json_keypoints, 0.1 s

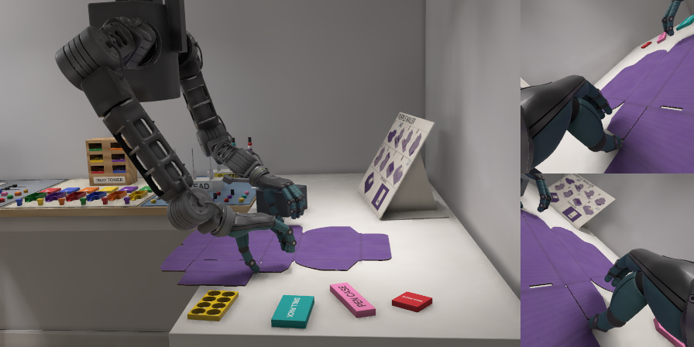R 408 -488 33, 35 24 -91, 74 52 43, 64, tips 18 7 125, 21 86 125, 4 86 125, -12 86 122. L 413 -125 28, 35 -25 -90, -74 52 -43, 39, tips 16 -18 124, 21 -72 126, 4 -72 125, -12 -72 122. Base. Camera 565 -1689 422, -14 98 -17, 99 13 -5
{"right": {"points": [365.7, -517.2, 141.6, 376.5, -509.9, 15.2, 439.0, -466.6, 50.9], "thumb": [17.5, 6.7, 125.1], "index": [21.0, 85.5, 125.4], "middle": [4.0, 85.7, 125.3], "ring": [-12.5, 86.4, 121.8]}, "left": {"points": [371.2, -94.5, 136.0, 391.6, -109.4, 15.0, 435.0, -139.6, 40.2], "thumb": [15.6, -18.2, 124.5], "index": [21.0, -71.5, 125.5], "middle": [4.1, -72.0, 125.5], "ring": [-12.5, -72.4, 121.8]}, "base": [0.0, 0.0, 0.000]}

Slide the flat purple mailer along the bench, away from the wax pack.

{"right": {"points": [361.5, -518.0, 159.4, 373.4, -510.1, 32.9, 436.5, -467.2, 70.0], "thumb": [18.2, 5.5, 124.9], "middle": [4.1, 86.0, 125.3], "ring": [-12.4, 86.6, 121.7]}, "left": {"points": [377.0, -94.4, 153.1, 404.5, -114.0, 36.3, 433.3, -134.7, 53.1], "thumb": [14.7, -28.2, 124.5], "index": [21.0, -61.5, 125.5], "middle": [4.1, -60.4, 125.5], "ring": [-12.5, -60.8, 121.8]}, "base": [-0.1, 0.0, 0.000]}
